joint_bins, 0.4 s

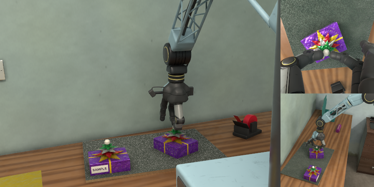R joints 1 50 2 87 -1 39 7, 841 15 104, 8 2 -100, 99 -9 8, 14, tips 0 -21 159, 30 97 175, 0 16 161, -30 96 176. Torso joints 523. Camera -253 371 509, 95 -20 -23, -21 -98 -5

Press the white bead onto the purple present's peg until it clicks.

128 128 128 128 128 128 128 56 128 123 127 128 145 117 128 135 127 128 145 117 128
